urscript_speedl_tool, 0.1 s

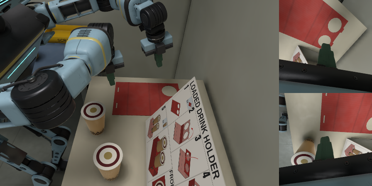R -88 534 583, 11 99 1, 94 -11 33, 0. L 100 496 661, 20 98 5, 92 -20 33, 0. Base. Camera 702, 3 71 70, 100 -4 0

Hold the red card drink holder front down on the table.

speedl(in_tool([0.089, 0.038, 0.055, 0.01, -0.02, 0.70]), a=5) # right
rq_move(255) # right
speedl(in_tool([-0.019, 0.079, 0.104, -0.12, -0.10, 0.71]), a=5) # left
rq_move(254) # left
set_base([0.000, 0.000, 0.00])
